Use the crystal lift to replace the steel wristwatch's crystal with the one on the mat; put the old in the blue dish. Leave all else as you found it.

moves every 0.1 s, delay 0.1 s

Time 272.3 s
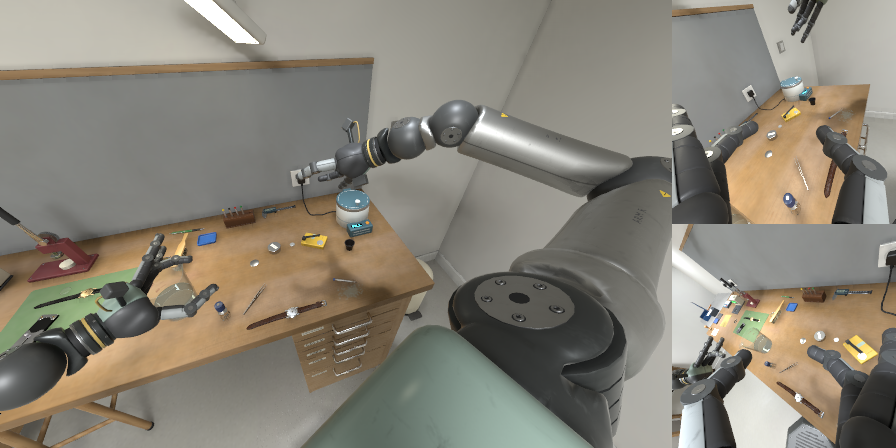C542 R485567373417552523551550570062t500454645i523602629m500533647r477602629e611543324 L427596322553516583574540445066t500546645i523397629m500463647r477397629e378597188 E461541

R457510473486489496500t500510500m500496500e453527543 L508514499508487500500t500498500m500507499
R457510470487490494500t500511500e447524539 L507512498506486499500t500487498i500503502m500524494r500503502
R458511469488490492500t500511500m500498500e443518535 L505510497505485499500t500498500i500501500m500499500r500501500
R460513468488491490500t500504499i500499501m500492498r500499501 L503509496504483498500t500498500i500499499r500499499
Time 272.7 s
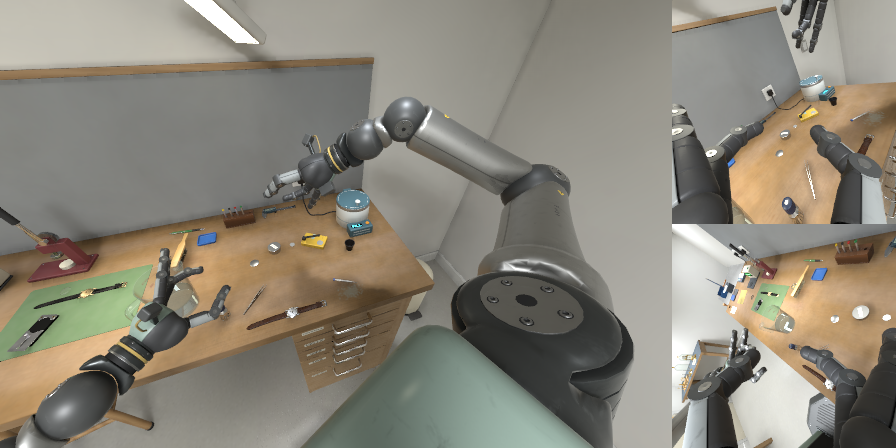C542 R465573361419558497543563565044t500465645i523602629m500526646r477602629e591555342 L430603323535506593582546466048t500539645i523398630m500473645r477398630e388608182 E461541

R461513467489492487500t500514497i500496503m500476492r500496503 L501508495503482497500
R461516466491492484500t500502500i500501500m500501500r500501500e430490524 L498508493501481496500
R461518466492493481500t500503500i500501499m500502501r500501499e432473518 L495509491499479495500
R462520467494497476500t500498501m500513504e426463511 L493511488497476492500
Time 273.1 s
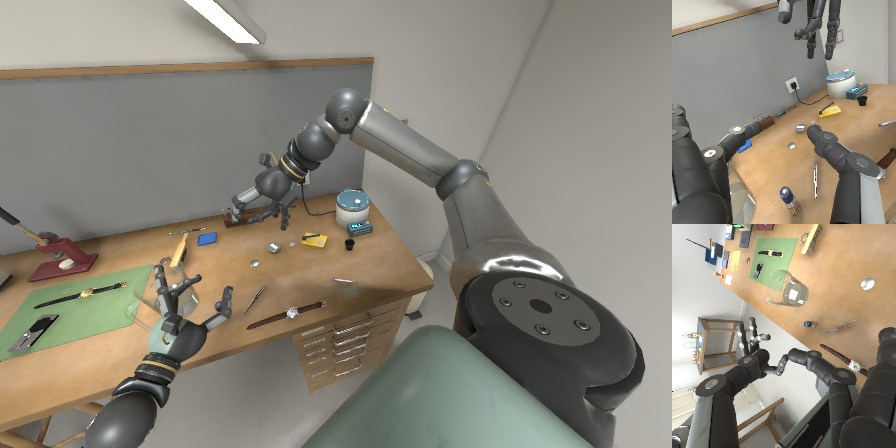C542 R448580347433571476547565560020t500475644i523601630m500512643r477601630e563557354 L430607321509502600590543491053t500536645i523397629m500466647r477397629e401619177 E461541

R463522468498500472500t500499501m500507502e417455501 L492515485494474489500
R465524472503503470500e413450489 L493520484491474486500
R468526477508507470500e412449475 L495525484490476483500
R472531480514511474500e418456465 L500532490489479481500
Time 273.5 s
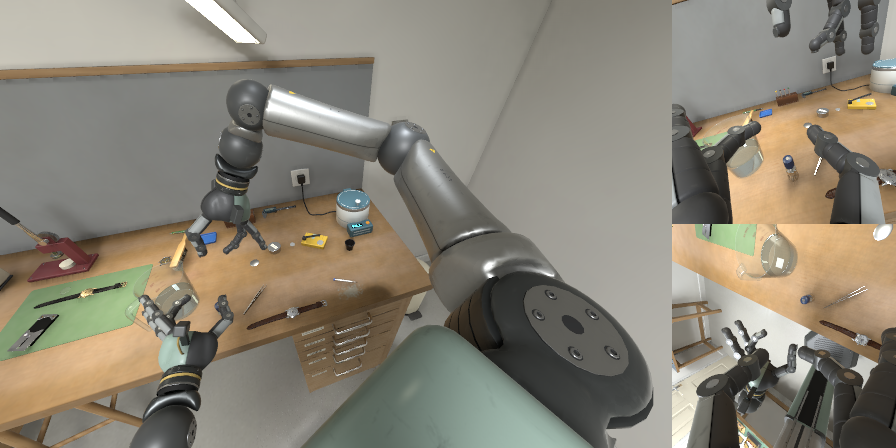C542 R433590334467590472569543558034t500473645i523602629m500524647r477602629e529538355 L426614316474513596593530522053t500536645i523397629m500465647r477397629e428632177 E461541

R475538481517512477500e423468456 L505538496489483480500
R483542482515510484500e440480460 L507538503491488483500
R492542484511507492500e464492473 L503534508495493489500
R501539487505503497500e481497485 L500528510498496495500
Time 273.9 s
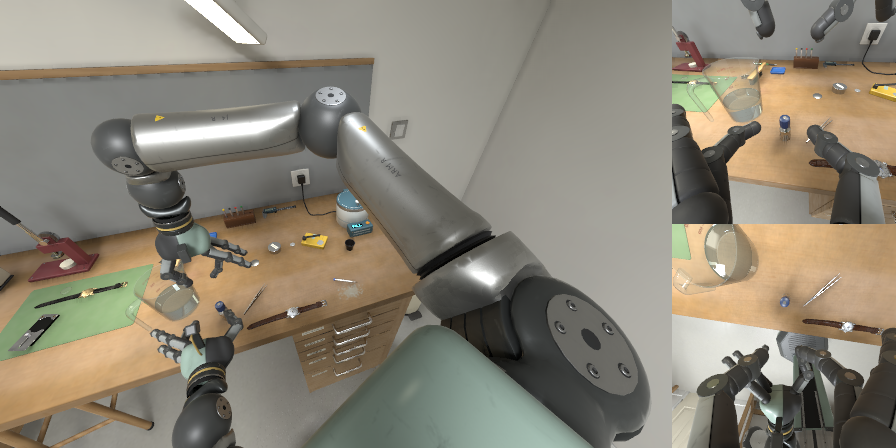C541 R423606327497600495587505550034t500473645i523602629m500525647r477602629e497523339 L427631313458537583590509542053t500536645i523397629m500465647r477397629e454637185 E461541

R506535489e492503495 L498522510499499499500
R506529491 L497517509
R505523492500500501500 L497513507
R504516494 L498509504
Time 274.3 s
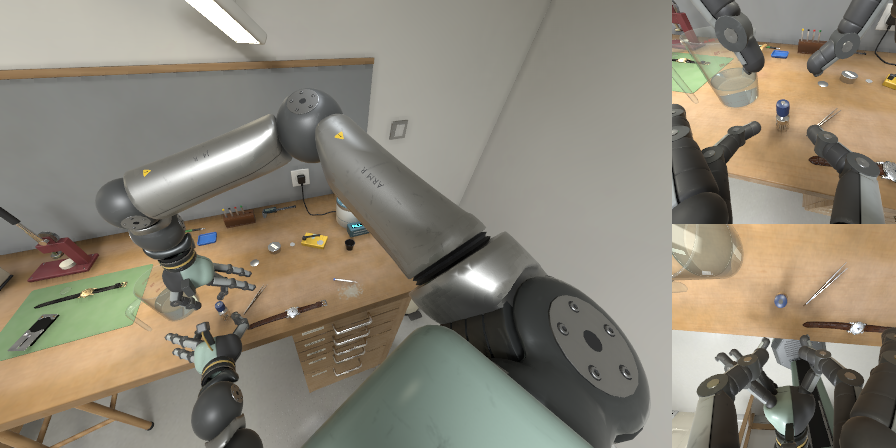C542 R423622323500600500588500547034t500473645i523602629m500525647r477602629e492524335 L426642317457541581589506545053t500536645i523397629m500465647r477397629e453637187 E461541

R502511495 L499506502
hold
R501501498
L501499499
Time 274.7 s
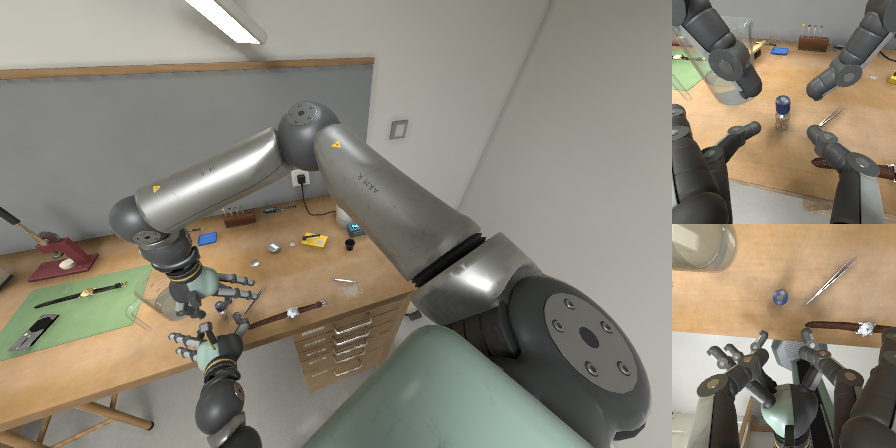C542 R424628321500600500588500547034t500473645i523602629m500525647r477602629e492527336 L425645319457541581589506544053t500536645i523397629m500465647r477397629e452637188 E461541

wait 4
R502498499 L501498499
hold
hold
R501499499
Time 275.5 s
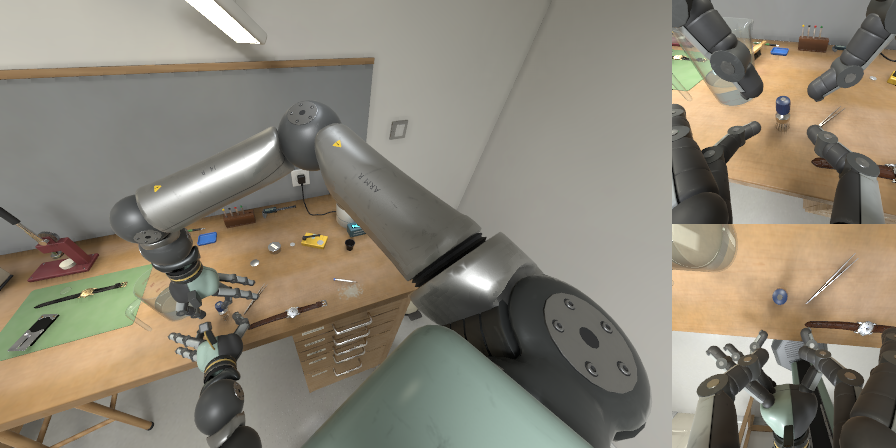C542 R424627321500600500588500547034t500473645i523602629m500525647r477602629e492527337 L425645319457541581589506544053t500536645i523397629m500465647r477397629e452637188 E461541

hold
R500500500500501500500 L500501500
R499504503500502500500 L499504503
R497508506500504500500 L496508506
R494512510500507500500 L494511510
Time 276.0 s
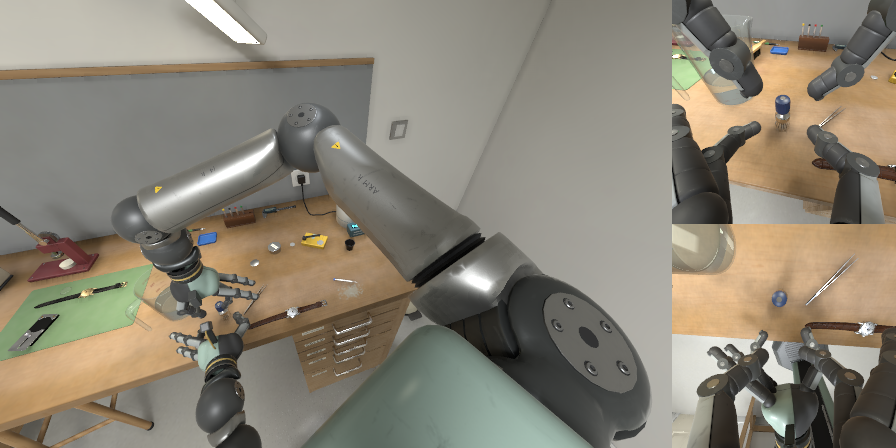C541 R424629322500600500589500545034t500473645i523602629m500525647r477602629e491528337 L425646320457541581589506544053t500536645i523397629m500465647r477397629e452637188 E461541

R492515514500509500500 L492514513
R491517517501510500500 L491516516e489500513
R491516517501510500500 L491514516t500497500m500503500
R492513514500509500500 L491509514t500494499i500502501m500509498r500502501
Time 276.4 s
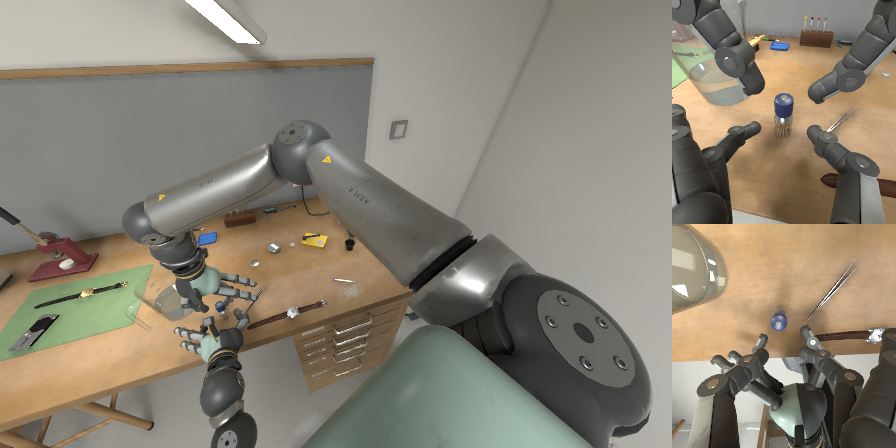C542 R421635328500600500594500534034t500473645i523602629m500525647r477602629e488533336 L421652325457541581589506545053t500536645i523397629m500465647r477397629e449637192 E461541

R495509512500508500500 L494505511t500499500i500501500m500501500r500501500
R497505508501505500500 L497502508t500499500i500499500m500499500r500499500
R499502503501503500500 L499500504
R500500500500501501500 L500499501
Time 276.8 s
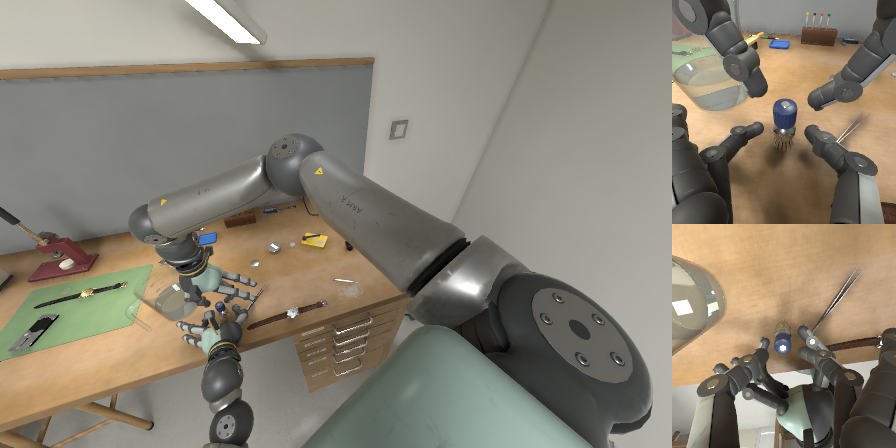C542 R418640333501600500597499523034t500473645i523602629m500525647r477602629e486538334 L418655331457541581589506544048t500533645i523398629m500468646r477398629e447637197 E461541

hold
hold
Lm500501500
Lt500496500m500504500
L501500499t500495500
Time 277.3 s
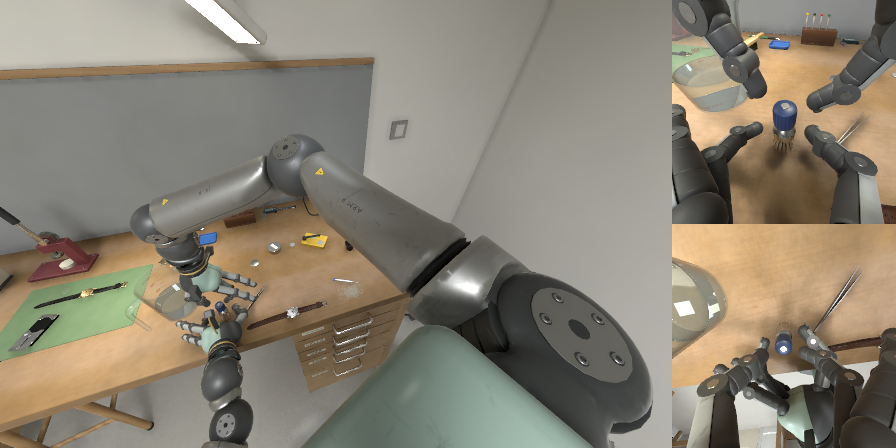C542 R417640333500600500597500523034t500473645i523602629m500525647r477602629e486538334 L418656331457541581589506544047t500533645i523397629m500468646r477397629e447637197 E461541

Lm500504500
Lt500495500m500504500
Lt500495500m500504500
Lm500504500
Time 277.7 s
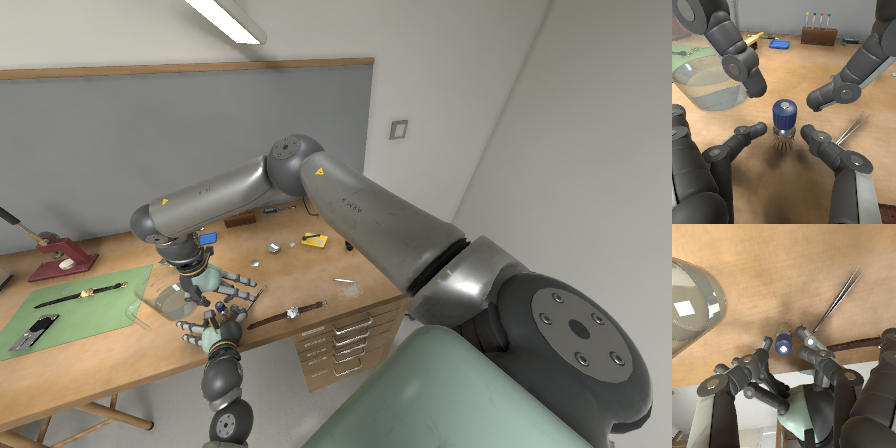C542 R417640333500600500597500523034t500473645i523602629m500525647r477602629e486538334 L418656331457541581589506544039t500529645i523397629m500473646r477397629e447637197 E461541

Li500501501m500504500r500501501
Lt500500501i500500501m500500501r500500501
Lt500500501m500500501
Lt500496499i500502501m500505499r500502501
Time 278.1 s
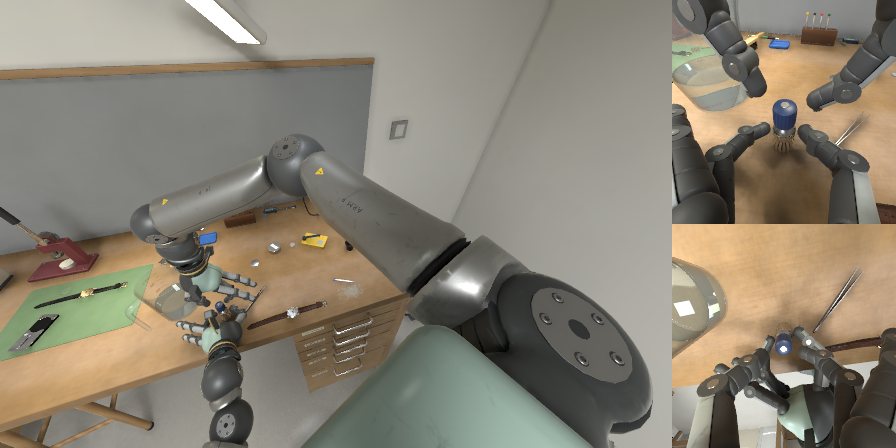C542 R417640333500600500597500523034t500473645i523602629m500525647r477602629e486538334 L418656331457541581589506544031t500525645i523397629m500476646r477397629e447637197 E461541

Lt500497500i500501500m500503500r500501500
Lt500494500m500505500
Li500496497m500504500r500496497
Lt500498500m500505500
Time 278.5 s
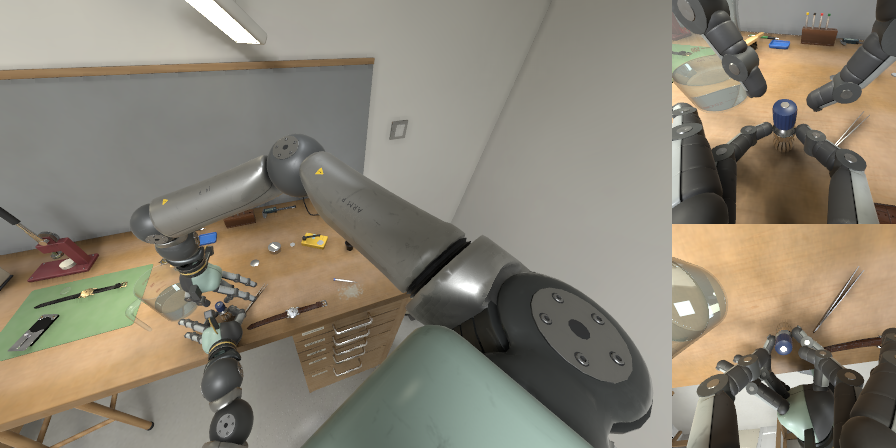C542 R417640333500600500597500523034t500473645i523602629m500525647r477602629e486538334 L418656331457541581589506544025t500522645i523402633m500480647r477402633e447637197 E461541

Lt500498499m500504499
Lt500494498i500501500m500509497r500501500
Lt500491497i500506505m500514495r500506505
Lt500491497i500506505m500513495r500506505
Lt500490497i500506505m500514495r500506505
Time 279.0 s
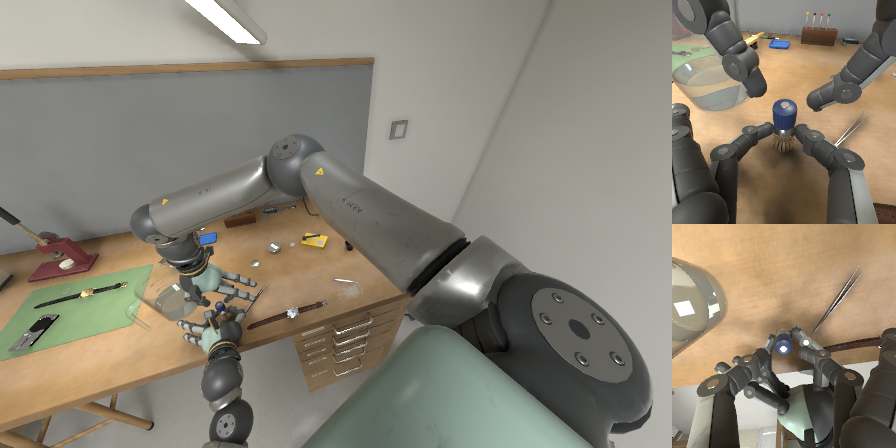C542 R417640333500600500597500523034t500473645i523602629m500525647r477602629e486538334 L418656331457541581589506544022t500521645i523401632m500481647r477401632e447637197 E461541

Li500506505r500506505
Li500507505r500507505
Lt500491497i500507504r500507504
Lt500490496i500504502m500516494r500504502
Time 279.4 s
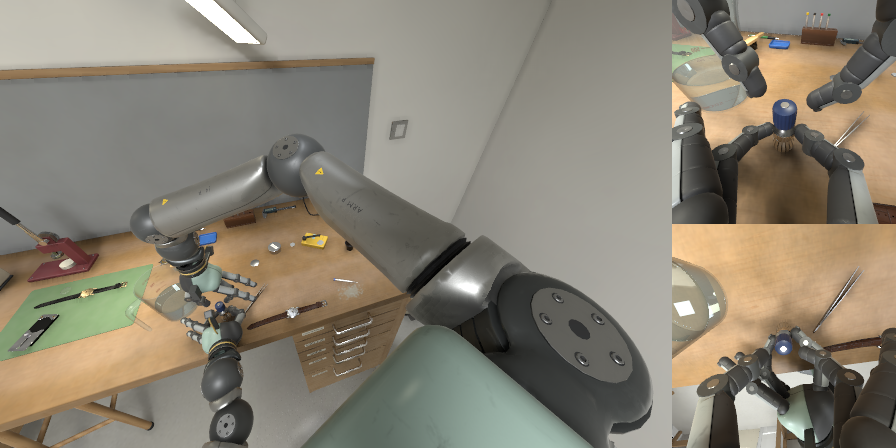C542 R417640333500600500597500523034t500473645i523602629m500525647r477602629e486538334 L418656331457541581589506544022t500520645i523407637m500481647r477407637e447637197 E461541

R501495500 L500492499t500482493i500503502m500526488r500503502
R501489499 L501484499t500475488i500505503m500536480r500505503
R505485499500503500500 L504477499500503500500m500537480
R510483499500508500500 L509473499500507500500
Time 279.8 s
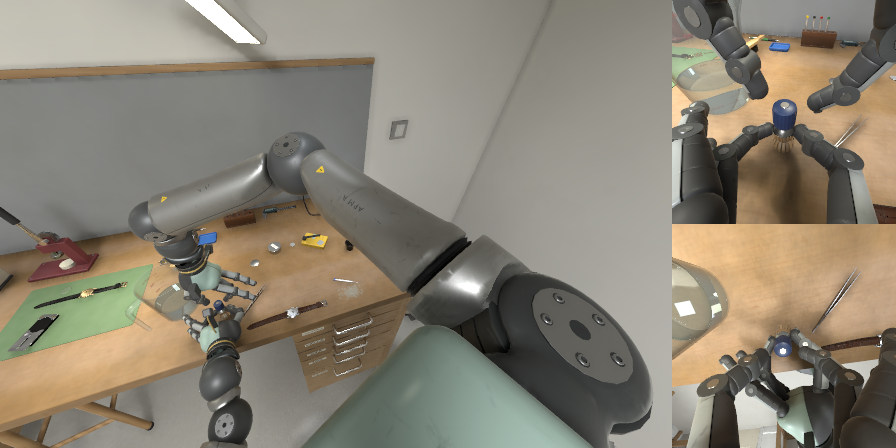C542 R417638333500600500597500523034t500473645i523602629m500525647r477602629e487537334 L418653331457541581589506544020t500519645i523414641m500482646r477414641e448637197 E461541

R515487500500512500500 L513479499501512500500i500503501r500503501e481499491
R519493499500515500500 L516490499501515500500i500503501r500503501e475497486
R520497499500517500500 L518495499500517500500
R521498500500517500500 L519496500500518500500i500503501r500503501
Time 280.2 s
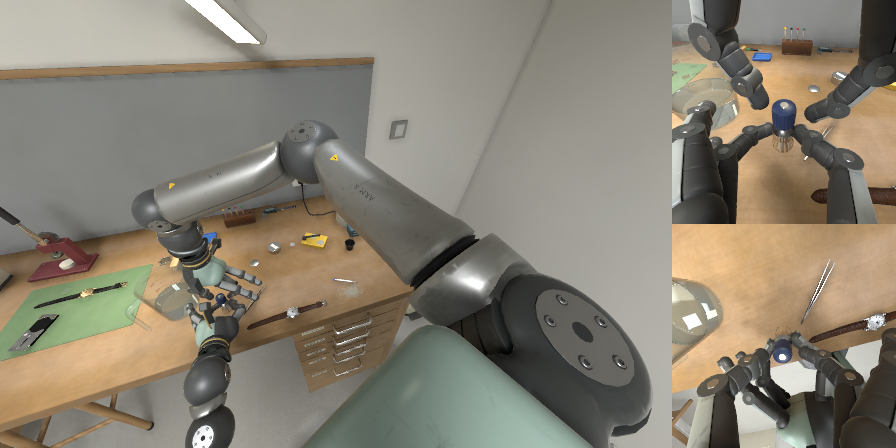C542 R423632333500600500600500506034t500473645i523602629m500525647r477602629e492534339 L423644331471540587595506529020t500519644i523419644m500481646r477419644e441637193 E461541

R522498500500517500500 L519496500500518500500
R521497500499517500500e516496509 L519496500500517500500
R521497500499517499500e514491506 L519496499500518500500
R521497499500516499500e513495506 L519496499501518500500
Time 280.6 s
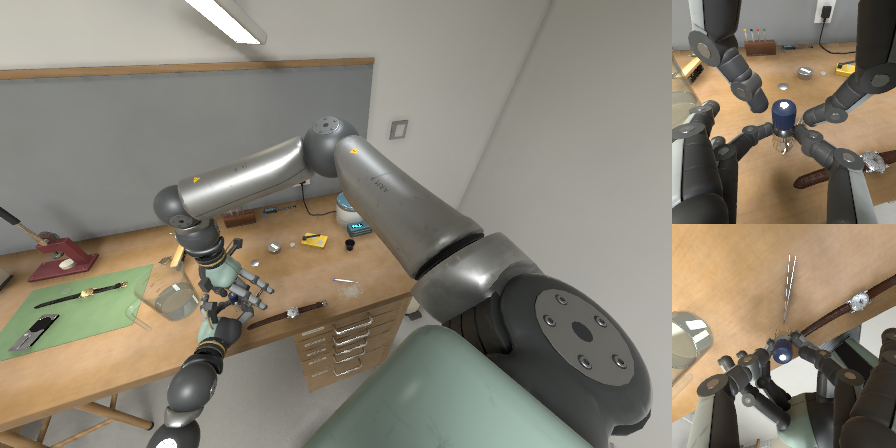C542 R432632334500600500598500479034t500473645i523602629m500525647r477602629e501534344 L432643332494541591600506504020t500519644i523422645m500481646r477422645e431635190 E461541

R519497499500515500500e514498507 L517496500500516500500
R517498500500514500500 L515496500500514500500
R513499500500510500500 L511497500500510500500
R509499499500506500500 L507498500500507500500
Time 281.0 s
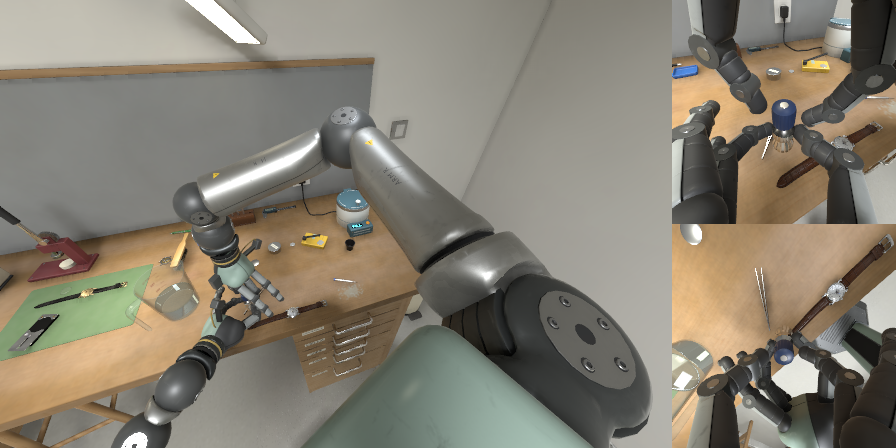C542 R440631334500600501590500457034t500473645i523602629m500525647r477602629e507532347 L440642332516540590598506480020t500519644i523422645m500481646r477422645e422632192 E461541

R505499499500503500500
L501499499
hold
hold
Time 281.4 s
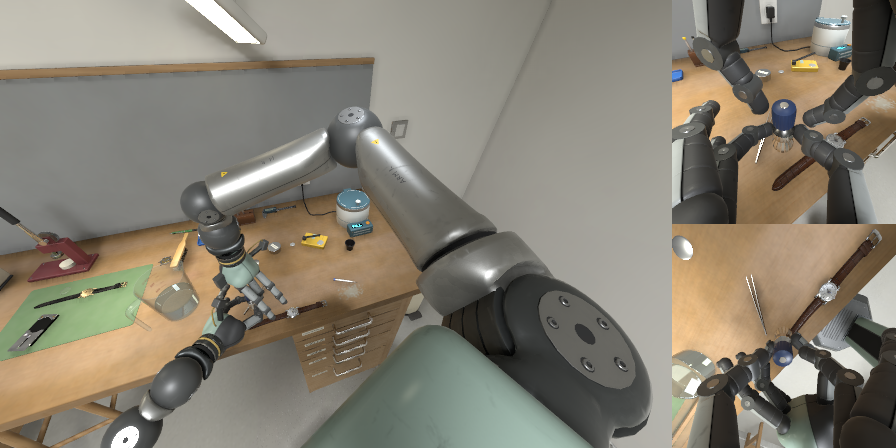C542 R442631334500600500588500452034t500473645i523602629m500525647r477602629e510532348 L442641332522540589596506474020t500519644i523422645m500481646r477422645e420631193 E461541

Rt500503500m500497500
Rt500505500m500495500 L501499499
Rt500505500m500495500
Rt500505500m500495500
Rt500505500m500495500
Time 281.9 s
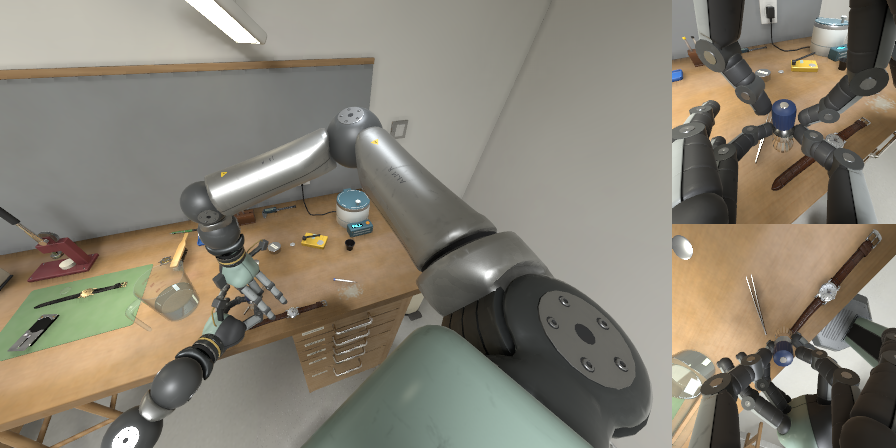C542 R442631334500600500588500452026t500477645i523602629m500520647r477602629e509532348 L442641332522540589596506474020t500519644i523422645m500481646r477422645e420631193 E461541

Rt500505500
Rt500505498i500499501m500492497r500499501
R501499499500497500500t500512495i500497503m500481491r500497503
R501499499500484500500t500518491i500494505m500471485r500494505
R501499499500468500500t500518492i500494505r500494505
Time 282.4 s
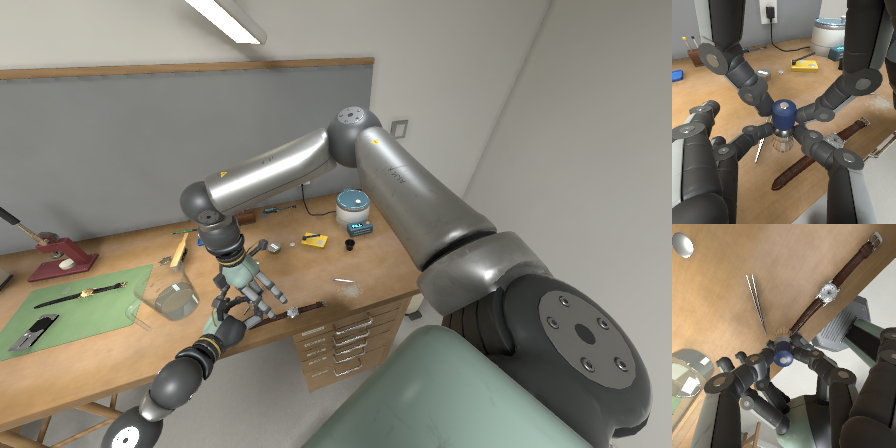C542 R442631334500600500590500456018t500481644i523601631m500516646r477601631e509532348 L442641332522540589596506474020t500519644i523422645m500481646r477422645e420631193 E461541

R500498499500458500500t500519492i500494505m500472486r500494505
R501498499500453500500i500494505r500494505
R501498499500452500500i500493505r500493505
R501499499500451500500i500493504r500493504e496487494
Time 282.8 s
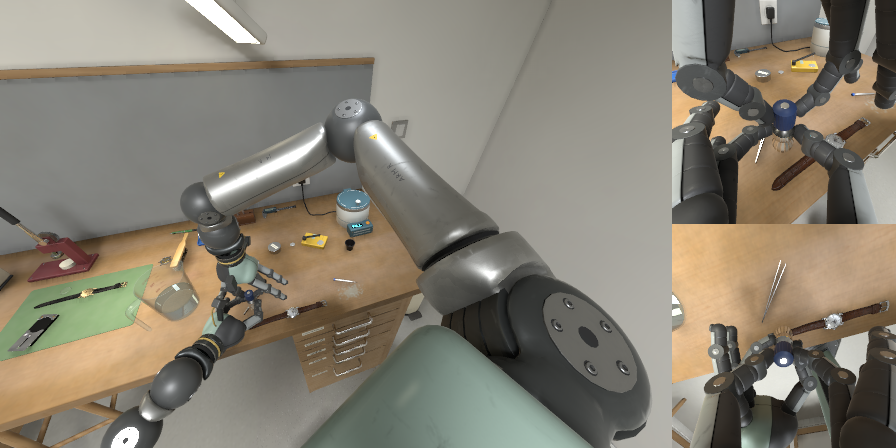C542 R442631334501600500598500519017t500481644i523593637m500516646r477593637e509529347 L442641332522540589596506474020t500519644i523422645m500482646r477422645e420631193 E461541

R500499499500450501500i500493504r500493504
R501498499500450501500i500493504r500493504
R501498499501452500500i500493504r500493504
R501498499501451500500
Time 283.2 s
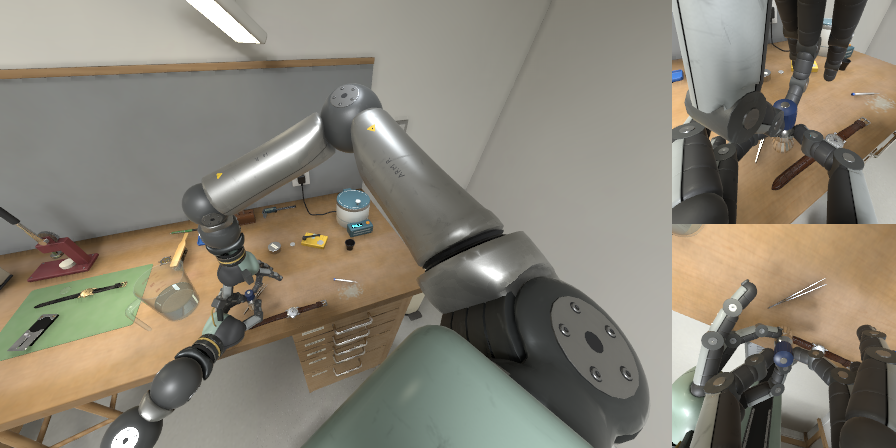C542 R442631334500600500559500581017t500481644i523584642m500516646r477584642e508523345 L442641331522540589596506474020t500519644i523422645m500482646r477422645e420631193 E461541

R501499499500451500500
R501498499500452500500i500497501r500497501
R502498499500458500500
R501498499500466500500t500514495m500478491e495490493
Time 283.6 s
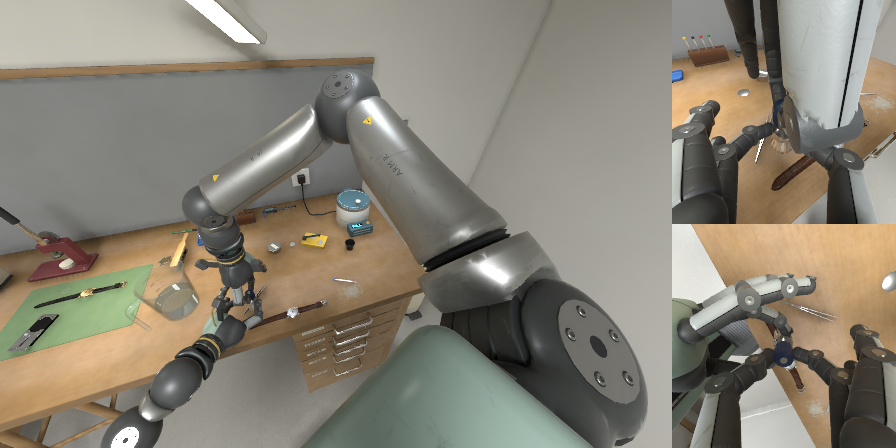C542 R442631334500600500490500599017t500482644i523579645m500516646r477579645e506519342 L442641332522540589596506474020t500519644i523422645m500482646r477422645e420631193 E461541

R501499499500480500500t500505499i500501500m500492498r500501500
Rt500499500i500502499m500499500r500502499
R501499499500499500500m500500499
Rt500499499m500500499
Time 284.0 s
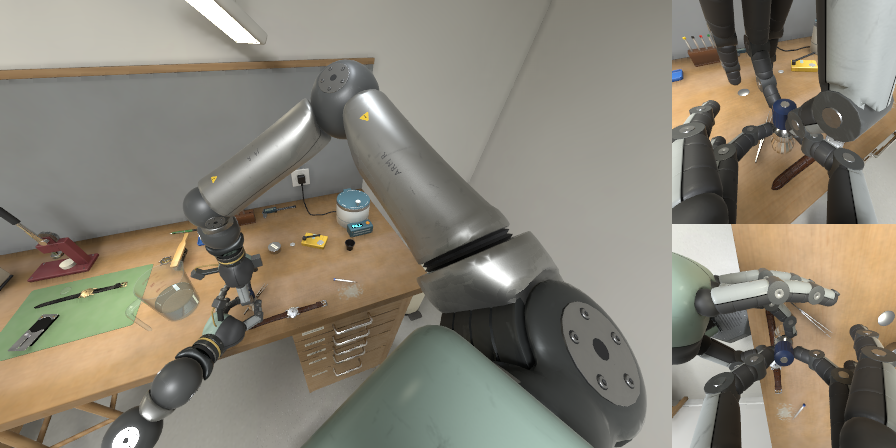C542 R442631334500600500465500594021t500480645i523580644m500518647r477580644e505516340 L442641332522540589596506474020t500519644i523422645m500482646r477422645e420631193 E461541

Rm500500499
R501499499500503500500t500497500m500502500
R501499499500516500500t500494500i500508496m500505500r500507496
R501499499500531501500i500512493m500506500r500512493 Lt500477490m500537479
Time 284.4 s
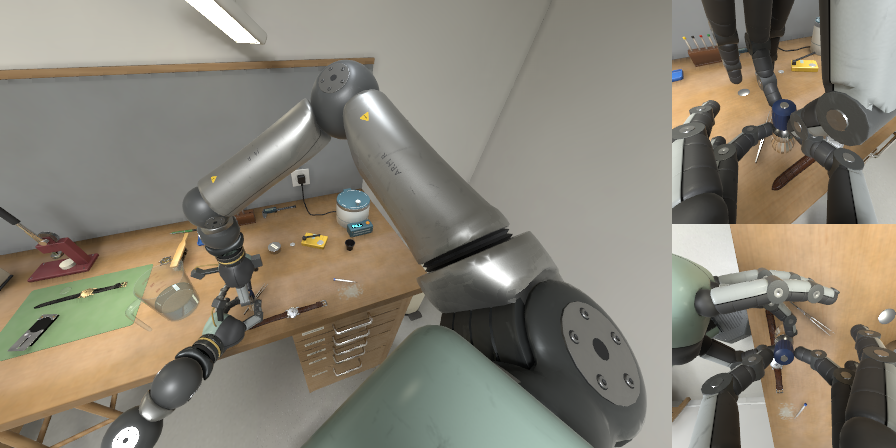C542 R442631334501600500470500595024t500478644i523581644m500520646r477581644e505516340 L442641332522540589596506474020t500519644i523422645m500481646r477422645e420631193 E461541

R501499500500542501500i500513492m500504500r500514492
R501499500500546500500t500498501i500513491r500512492
R501499499500547500500i500510492r500510492
R501500499500547500500i500507494r500507494
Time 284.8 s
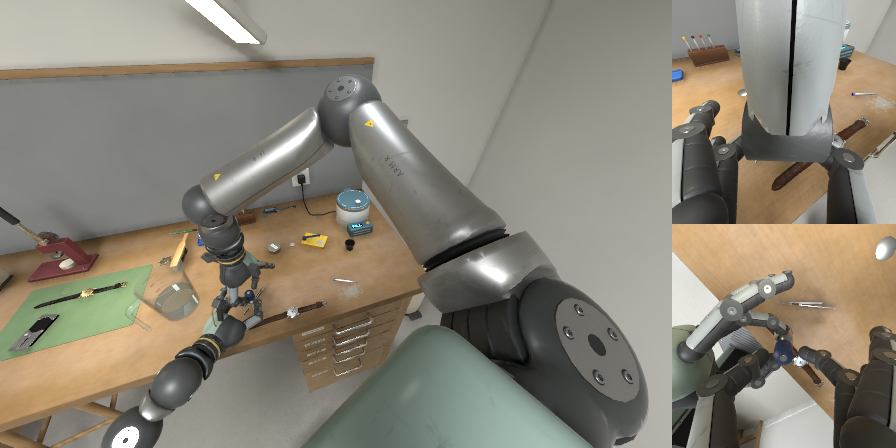C542 R442631334500600500532500595034t500473645i523597634m500525646r477596634e506520343 L442641332522540589596506474020t500519644i523422645m500482646r477422645e420631193 E461541

R501500499499548500500e502511505
R501499499499548500500
R501499499500547500500i500502499
R501500499500547500500r500501499
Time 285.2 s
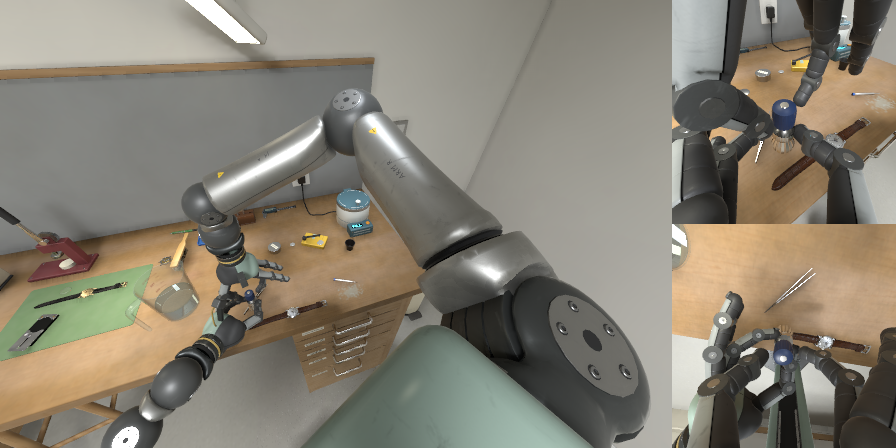C542 R442631334500600500588500548034t500473645i523602630m500525646r477602630e508525346 L442641332522540589596506474020t500519644i523422645m500482646r477422645e420631193 E461541

R501499499500548500500
R501499499500546500500t500502500m500499501
R501499499500542500500t500506500m500496501e500508502
R501500500500534500500
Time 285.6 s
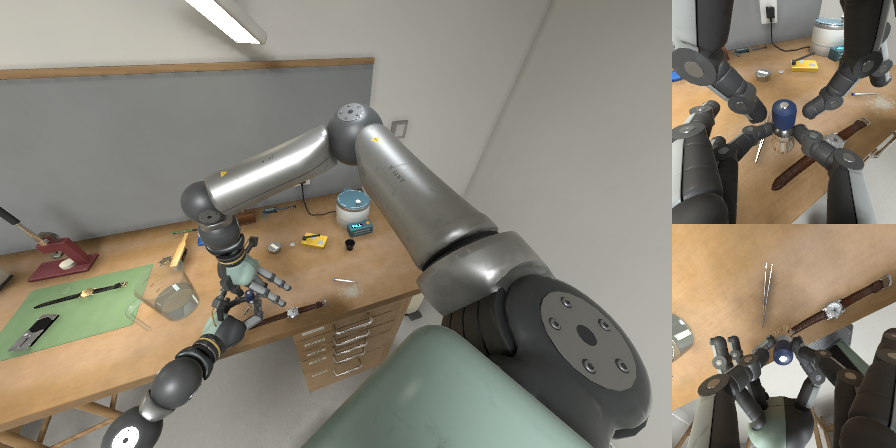C542 R442631334500600500598500480033t500474645i523603629m500524647r477602629e509531348 L442641332522540589596506474020t500519644i523422645m500482646r477422645e420631193 E461541

R501499499500520500500t500505500m500494500
Rt500506500m500494500
Rt500504499i500499501m500494498r500499501
R501500499t500509497i500497502m500486495r500496504
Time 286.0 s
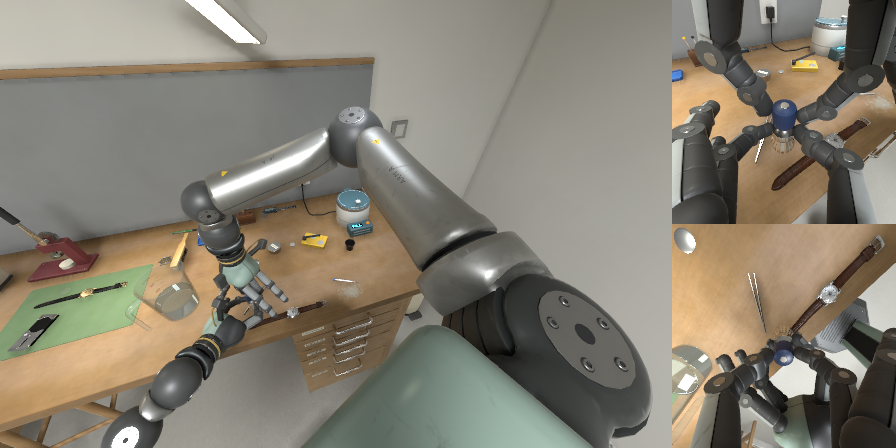C542 R442631334500600500590500456021t500480645i523603629m500518647r477603629e510532348 L442641332522540589596506474020t500519644i523422645m500482646r477422645e420631193 E461541

Rt500516493i500494505m500477489r500494505
R501499499500497500500t500519492i500494505m500473487r500494505
R501499499500484500500t500520491i500494505m500472486r500494505
R501499499500469500500i500494505r500494505
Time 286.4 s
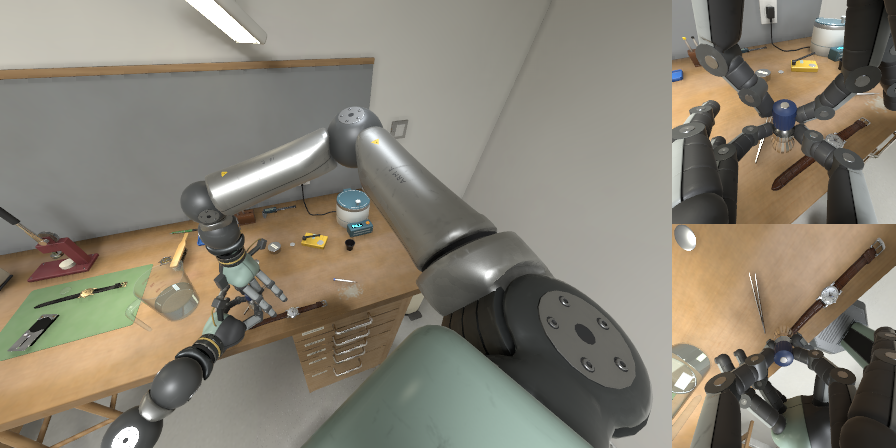C542 R442631334500600500592500461017t500481644i523597634m500516646r477597634e510532348 L442641332522540589596506474020t500519644i523422645m500482646r477422645e420631193 E461541

R500499499500459500500i500493505r500493505
R500499499501454500500i500493505e496488495
R501498499501452500500
R501498499500452500500i500496502r500496502
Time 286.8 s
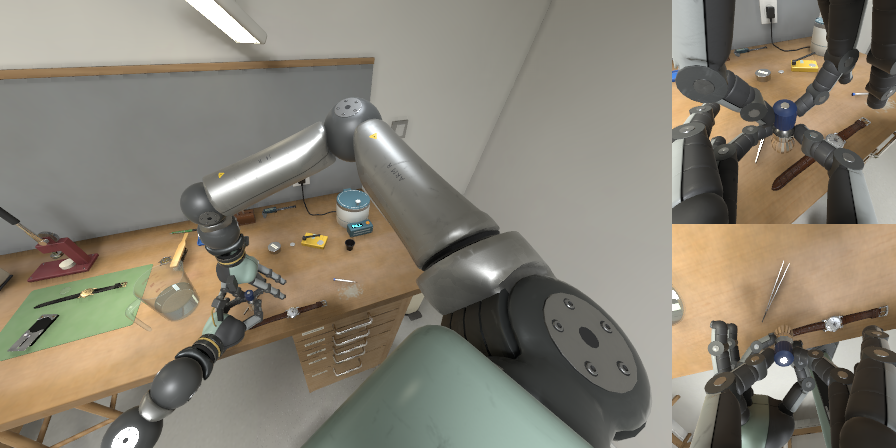C542 R442631334500600500597500523017t500482644i523589640m500516646r477589640e508528347 L442641332522540589596506474020t500519644i523422645m500482646r477422645e420631193 E461541

R501499499500452500500i500499501r500496503
R501499499500452500500i500499501r500495503
R501499499500452500500i500498501r500497502
R501499499500453501500i500500499r500500499e496487493
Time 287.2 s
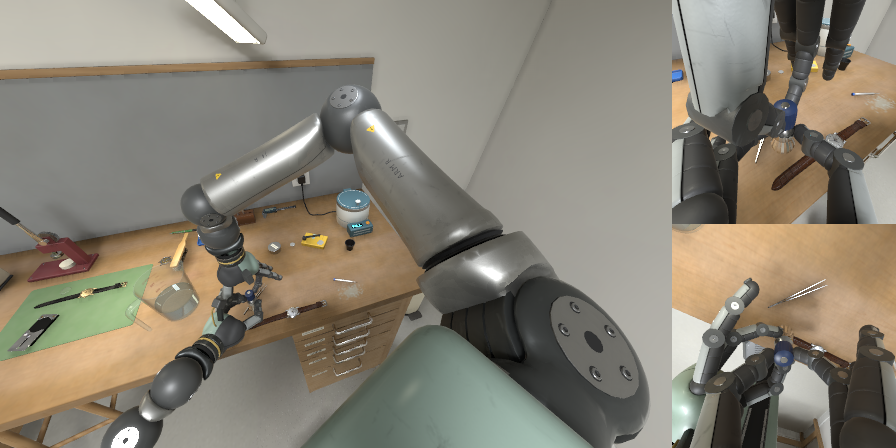C542 R442631334501600500556500583017t500482644i523588641m500516646r477585643e507524345 L442641332522540589596506474020t500519644i523422645m500482646r477422645e420631193 E461541

R501499499500453501500i500502499r500500499
R501498499501453500500r500499500
R501498499500458500500r500495502
R501499499500466500500
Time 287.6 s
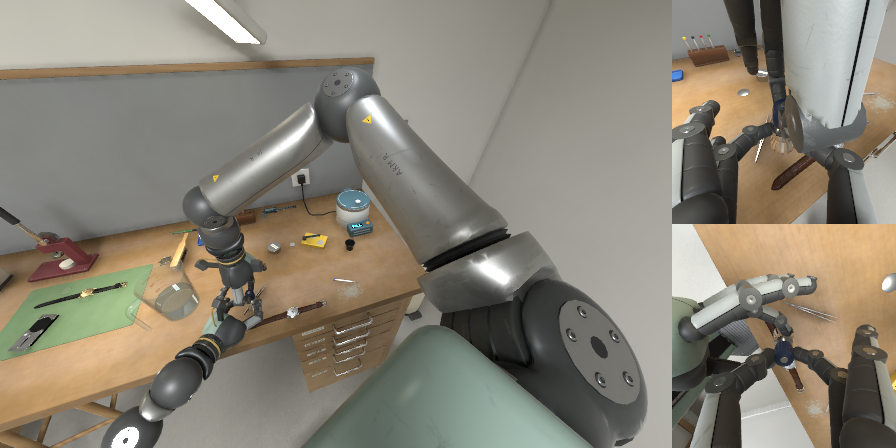C542 R442631334500600500489500599017t500482644i523586642m500516646r477584642e506518342 L442641332522540589596506474020t500519644i523422645m500482646r477422645e420631193 E461541

R501499499500481500500r500495502
R501499499500494500500
hold
hold
